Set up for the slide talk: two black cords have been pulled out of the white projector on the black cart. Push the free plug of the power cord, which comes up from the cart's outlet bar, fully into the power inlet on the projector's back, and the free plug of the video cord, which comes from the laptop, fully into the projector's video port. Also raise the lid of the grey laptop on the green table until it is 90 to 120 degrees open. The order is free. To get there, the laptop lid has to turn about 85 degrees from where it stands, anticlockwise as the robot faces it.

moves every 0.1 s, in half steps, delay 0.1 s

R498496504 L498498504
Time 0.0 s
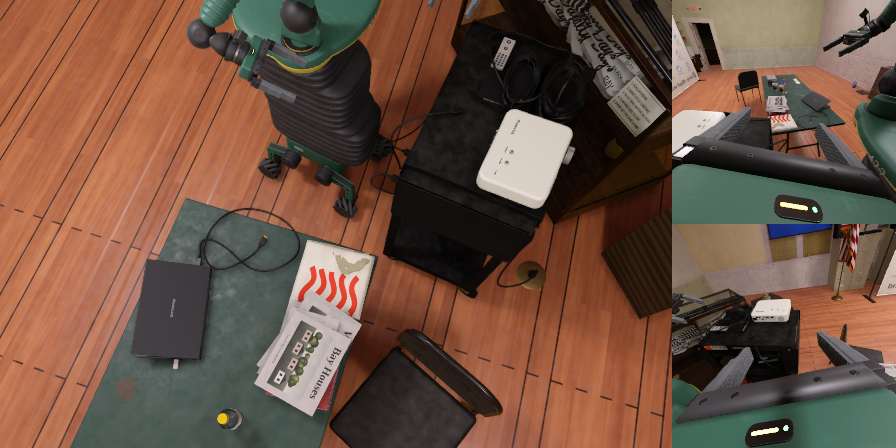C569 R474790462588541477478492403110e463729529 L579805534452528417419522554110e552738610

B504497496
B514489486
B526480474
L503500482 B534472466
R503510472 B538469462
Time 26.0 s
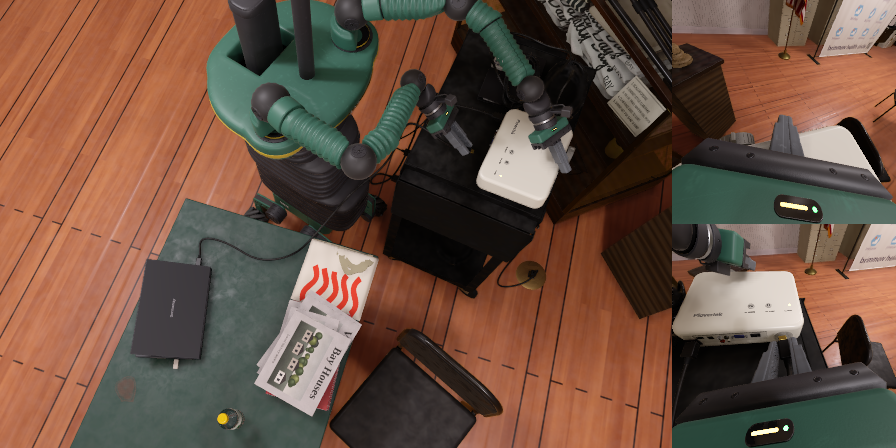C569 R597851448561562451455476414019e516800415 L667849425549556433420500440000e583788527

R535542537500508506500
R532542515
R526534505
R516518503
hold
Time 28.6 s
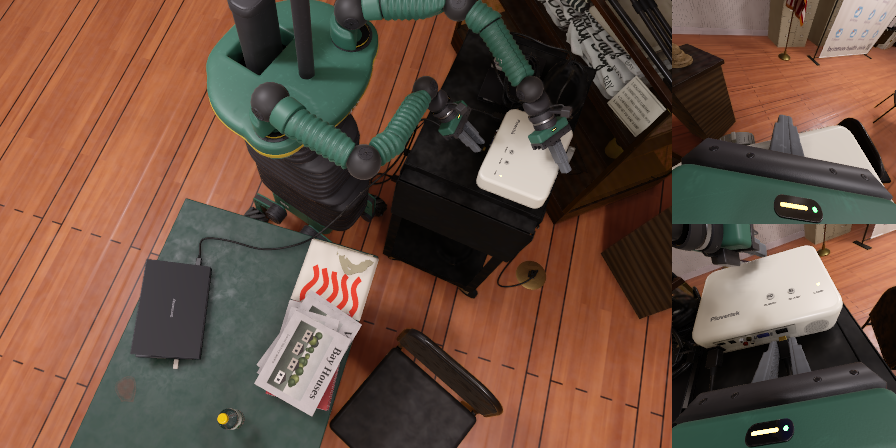C569 R608861453569564466455501411019e515810413 L667849425550556433420500440000e583789527

hold
hold
R502496494500502498500 L494504500
R506494492498502498500
R510494492
R510494492500500498500 L494506500
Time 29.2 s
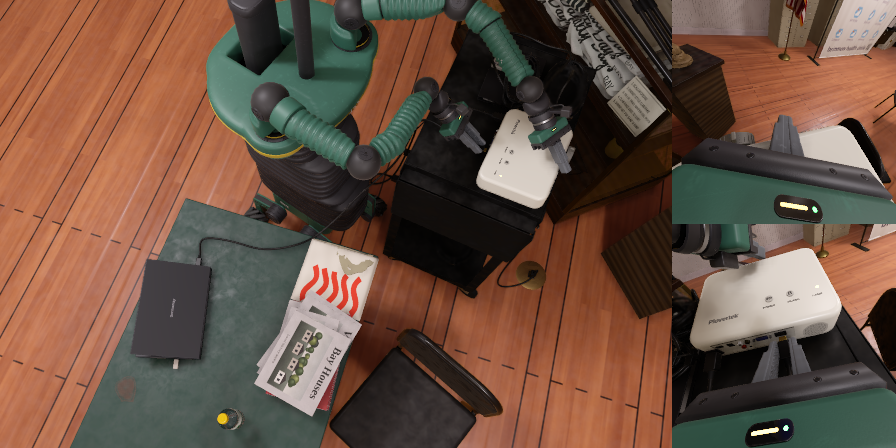C569 R610861451569563465454501411019e515810414 L667849425550555433420500440000e583788527

R508496492
R508496492 L492508502
R510498492 L490510502
R510498494 L490512504
R514496490 L488516504502502502500
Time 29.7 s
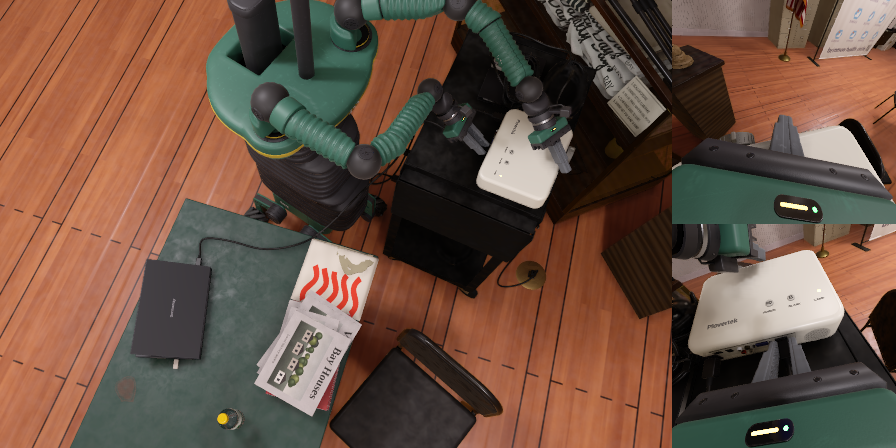C569 R612861450569563465454501411019e515810414 L667849425550555433420500440000e583788527

R518496489 L486518504
hold
hold
R512496492 L488514504
R506494498 L490512502
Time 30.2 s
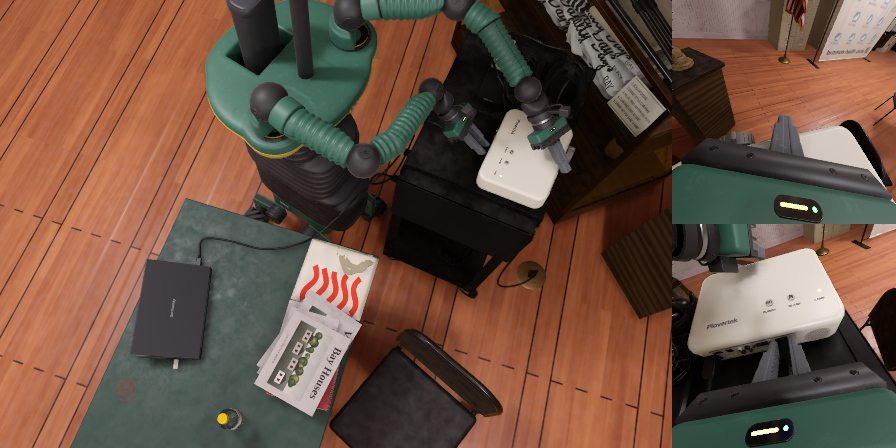C569 R612861450568564465454501411019e515810414 L667849425551554433420500440000e583789527

R498494502 L492508502
R494492506 L494506500
R496494504 L494508502
R506496498 L492508502
R512500492 L492512502
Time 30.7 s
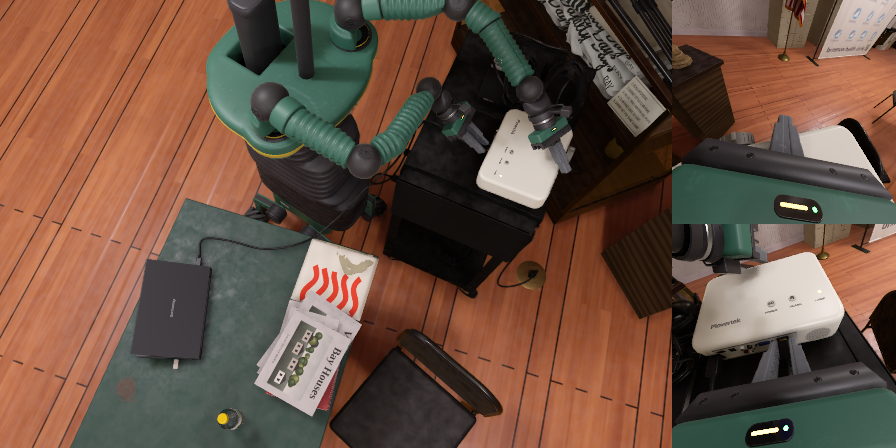C569 R611860451570562465454501411019e515810414 L667849425550555433420500440000e583789528

R512500490 L490514504
R518502489 L488516504
R522502487 L486518506
R525502485 L486520506
hold
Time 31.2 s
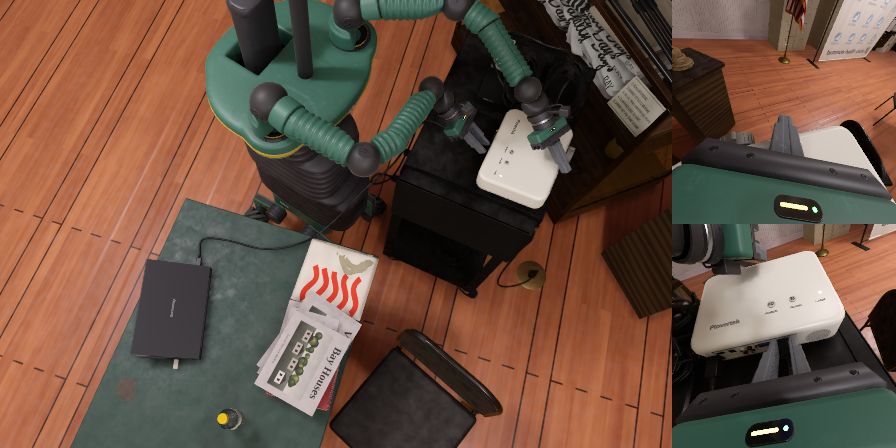C569 R612860451568564465454500411019e516809415 L667849425551553432420500440000e583789527

hold
R516500489500502496500 L488516504
R508500492 L490514502
R500500496500500498500 L494510500
R494498500 L496506500
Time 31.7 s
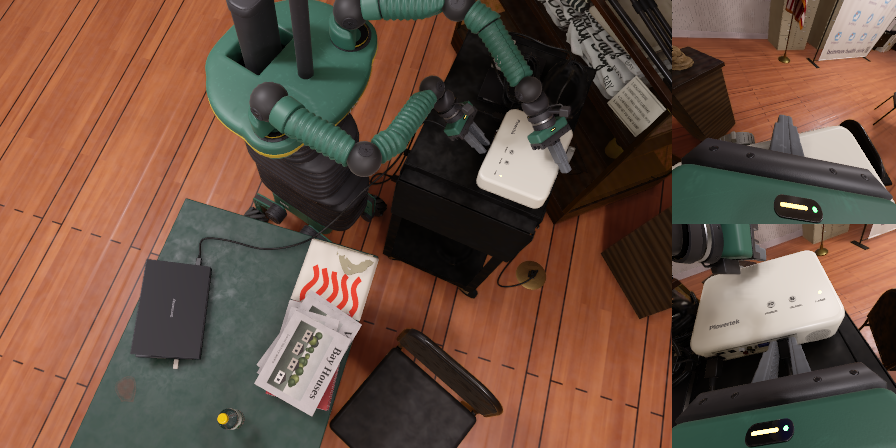C569 R612860451568564465454500411019e516809415 L667849425550554433420500440000e583789527

R494498502 L498506500
hold
hold
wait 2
R496498500500500500519
R496496500
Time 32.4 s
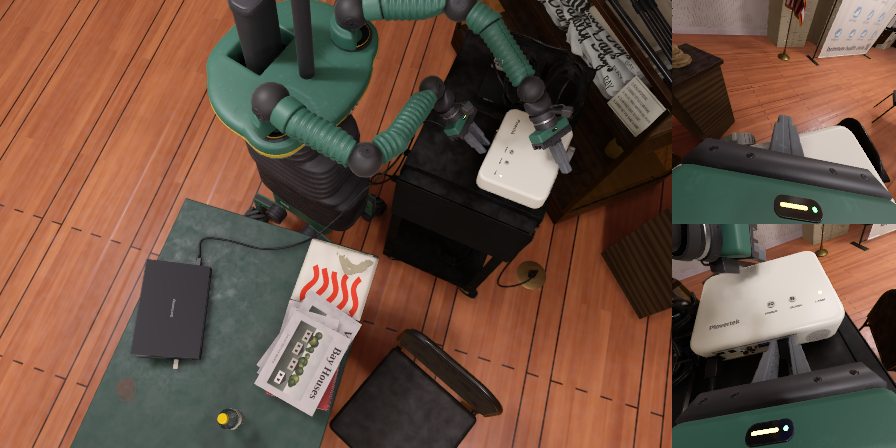C569 R612860451568564465454500411019e516809415 L668849425549555433420499441000e583790528

R498494500 L494500500
R498494500 L494490502
R496494500 L492474506
R488486504 L490452512
R480478507 L485440518498500498500
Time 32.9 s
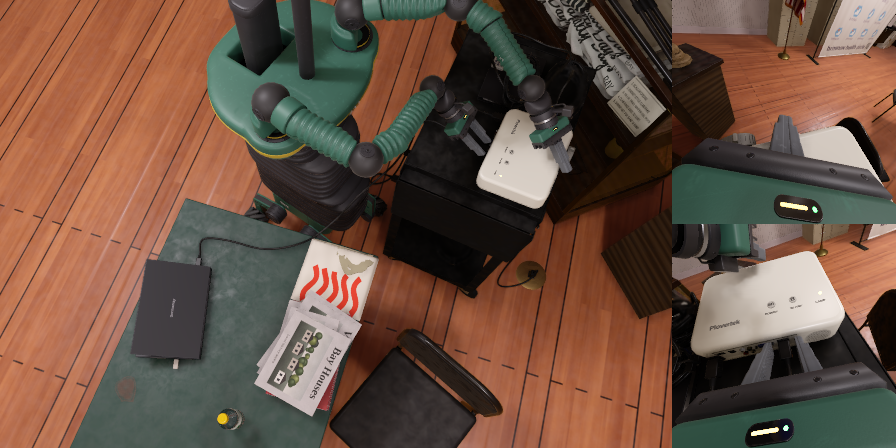C569 R612859451568564465454500411038e516808414 L667847426549556433420500441000e583786529

R472468513 L475436531
R465460517 L465438543
R455452523 L460442551e476438547
R447448524 L460450549e474446547
R447450524 L467462539e481464537
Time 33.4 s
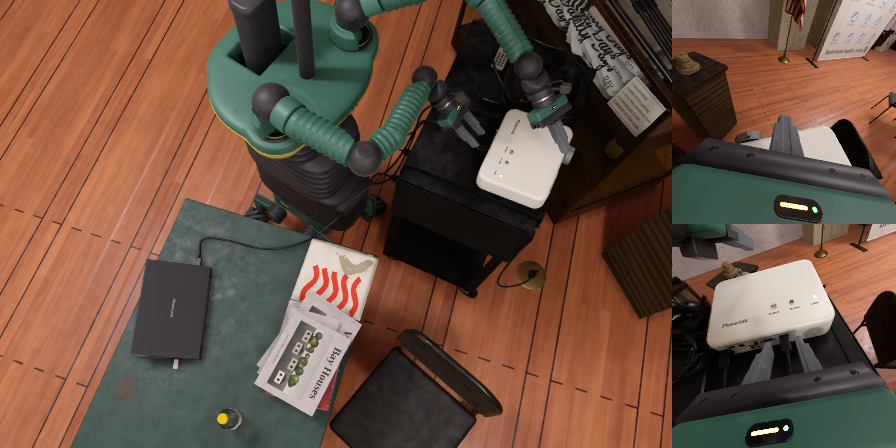C569 R605851455568564465454500411038e515804413 L661833435550555433420500440000e578773539

R453456523 L477474523e489482526
R463466517 L488486510e498498512
R476478509 Le502506504
R488488504
hold
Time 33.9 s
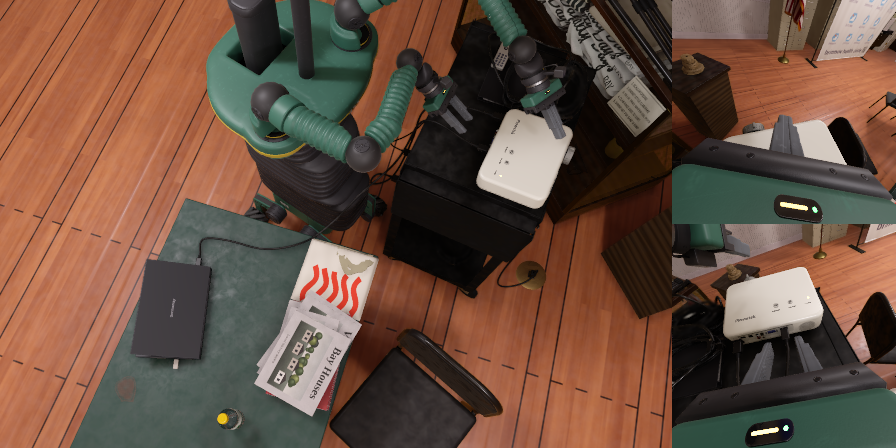C569 R594841460568564465454500411038e514799413 L657827441549555433420500441000e574766544

hold
hold
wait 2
R496496500 L496496498
hold
hold
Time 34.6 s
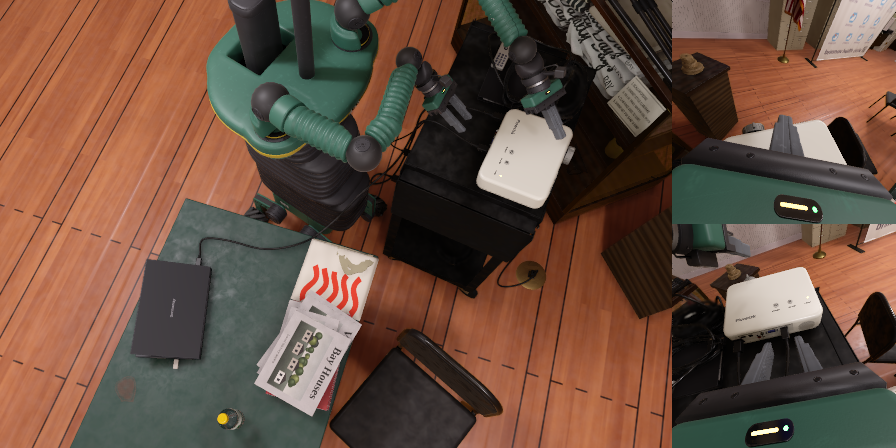C569 R594840460568564465454500411038e514799413 L657827441549555433419500441000e574767545

hold
B498498499
B493495496
L492496498500500500500 B485492491
R488494498 L486492498 B477487486
L484488499 B470483482
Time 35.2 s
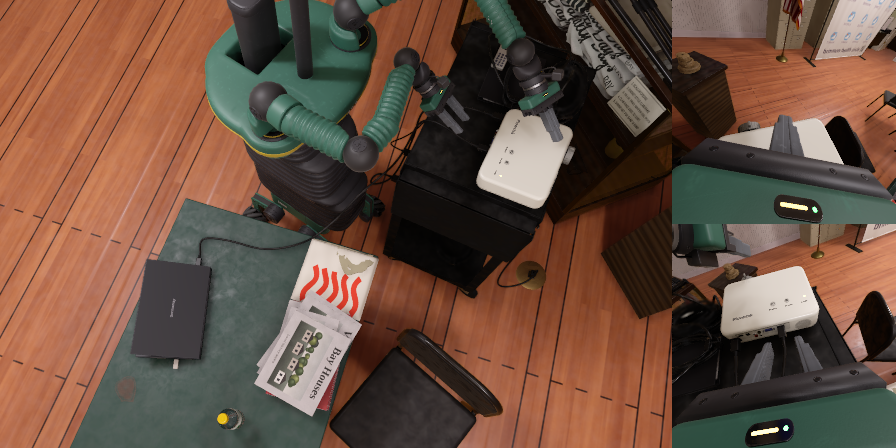C569 R590841459567565464453500412038e509798413 L653828439548555432419499442000e571766543

B463479479
B457476475
B452474472
B447472470
B444470468
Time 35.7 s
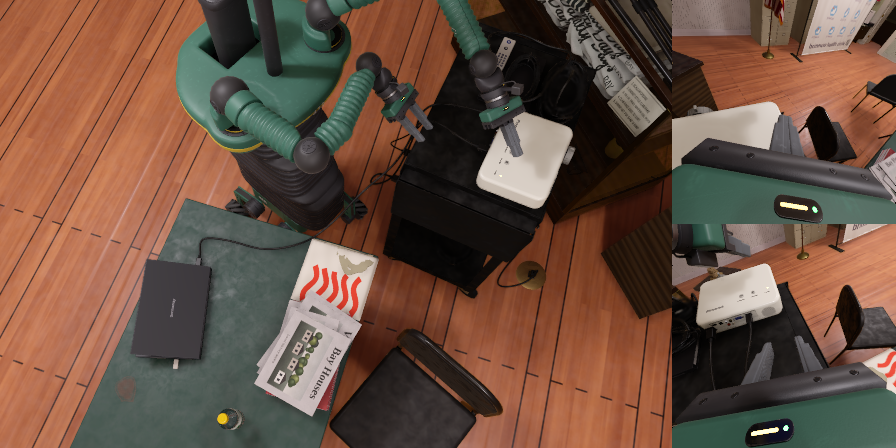C569 R556840450564564457444500417038e467798413 L616827424541555427413499450000e543766536

B442469466
B441469465
B440469465
B441469466
B443469467
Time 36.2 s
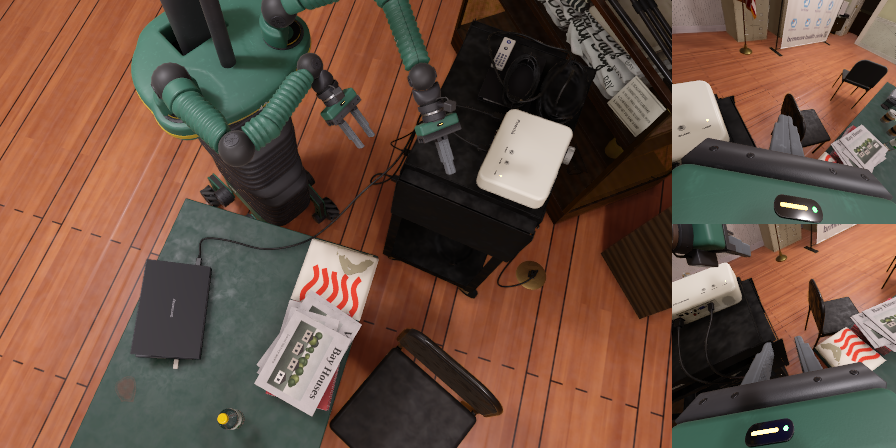C569 R510840445557564449434500425038e418798421 L567827411531555423407500462000e509767532

B447471469
B451474471
B456476474
B462479478
B469482482
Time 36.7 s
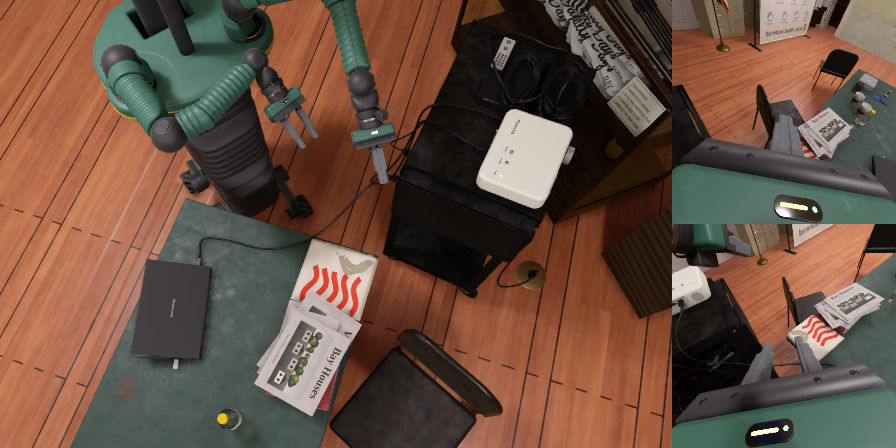C569 R471840445551564443426500433038e379799431 L523827405523555420404500473000e482767531

B475486485
B483491489
B491495494
B497496498
B500489497
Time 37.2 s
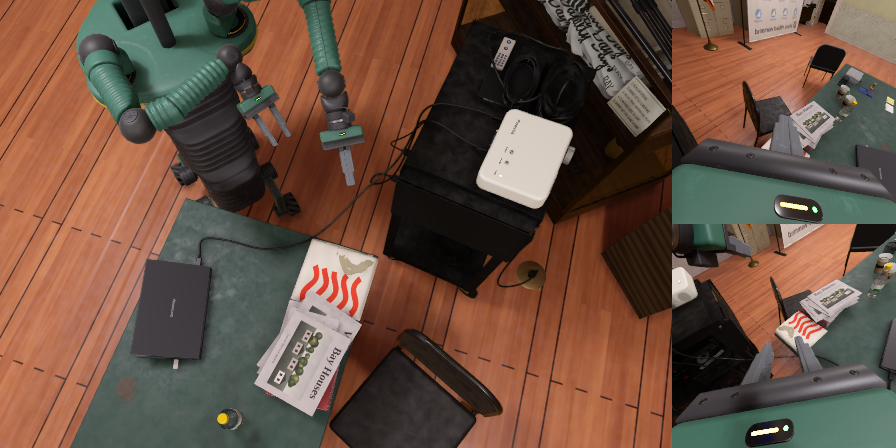C569 R457840447549564441423500436038e367799435 L507826404519555419403500477000e474767532

B500477492
B499465487
B499454483
B498446480
B498441478
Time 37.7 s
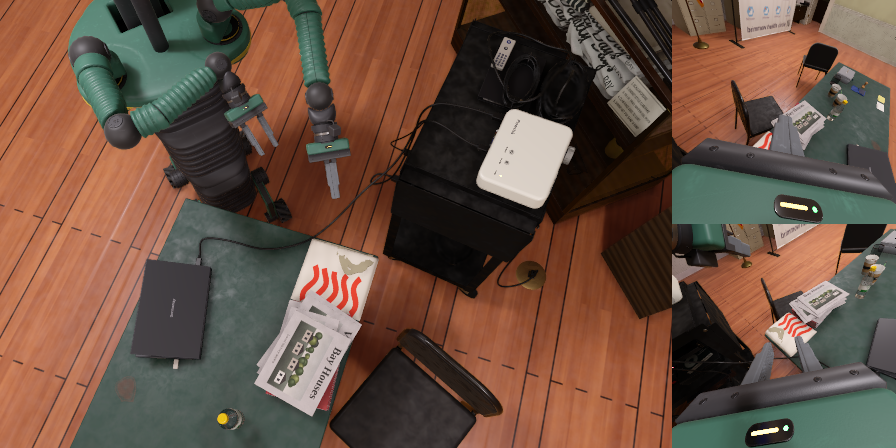C569 R444841437546564439420499440038e349798427 L493827392515555418402498481000e460766519

B498439477
B497440477
B497444478
B498449480
B498456483
